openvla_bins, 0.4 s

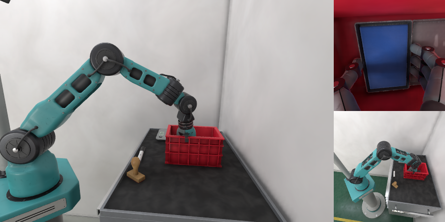R 87 177 727, 8 92 38, 99 -6 -9, 69, tips 0 -46 122, 19 36 123, 0 37 123, -19 37 123. Camera 350, 2 -98 -21

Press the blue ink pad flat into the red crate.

128 128 128 128 128 128 202 128 118 128 128 140 128 128 137 128 128 139 128
